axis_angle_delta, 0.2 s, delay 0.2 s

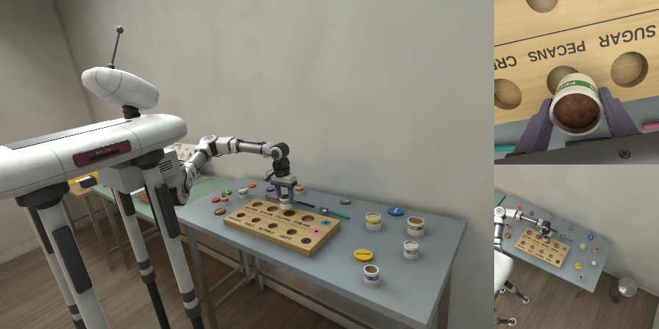R 640 -212 94, -1 0 -100, 0 100 0, 52. Base. Camera -244 -923 649, 66 68 -31, 67 -72 -16

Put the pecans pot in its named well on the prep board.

position: -0.4 -1.1 -1.1; rotation: -0.99 -0.04 -0.13 0.2; gripper: 4.0
